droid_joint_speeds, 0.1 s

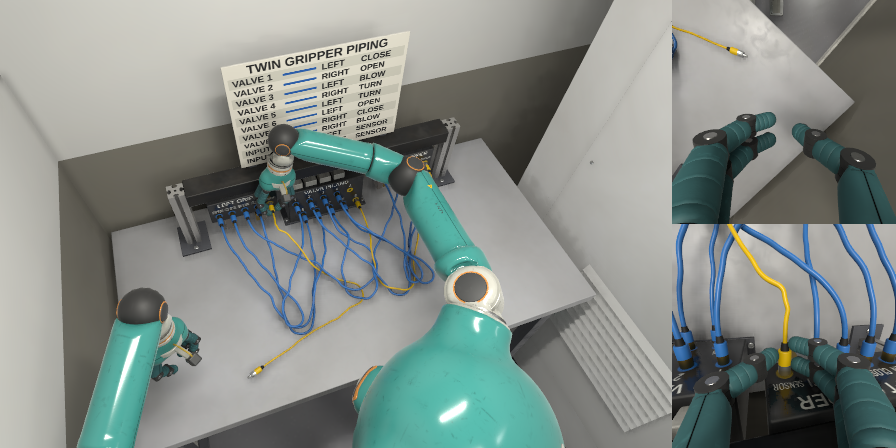R joints 97 64 -51 75 90 -94 -24, 624 -267 134, 12 16 -98, 54 82 20, 10, tips 0 -14 145, 12 12 146, -12 14 147. L joints 123 67 -77 99 108 -96 -30, 504 175 202, 1 0 -100, 0 100 0, 15, tips 0 17 146, 12 -16 146, -12 -15 147. Torso joints 405. Base. Camera 86 278 1128, 31 -49 -82, -83 -56 2

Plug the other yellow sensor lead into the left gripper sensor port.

[0.01, 0.08, 0.05, 0.26, 0.05, -0.06, 0.20, 0.87, 0.000, 0.000, 0.000, 0.000, 0.000, 0.000, 0.000, 0.000, 0.000, 0.00, 0.01, 0.00, 0.01, 0.00, 0.00, 0.00, 0.88, 0.000, 0.000, 0.000, 0.000, 0.000, 0.000, 0.000, 0.000, 0.000, 0.000, 0.000, 0.000, 0.00]
